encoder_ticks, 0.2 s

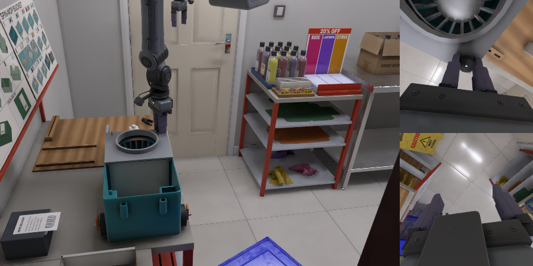R joints 102 49 -118 95 -70 6 136, 502 -329 389, 0 0 -100, 0 -100 0, 94. L joints 25 98 -106 117 -10 -19 -27, 71 493 191, 0 0 -100, 88 -48 0, 26. Torso joints 751. Base. Camera -586 1430 795, 41 -78 -48, -88 -48 4
3205,2606,701,3134,1252,2114,3591,94,2333,3163,844,3383,1933,1826,1737,26,751,0,0,2048

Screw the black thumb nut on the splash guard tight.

3205,2606,701,3135,1252,2114,3591,94,2304,3163,863,3384,1947,1821,1425,15,751,0,0,2048
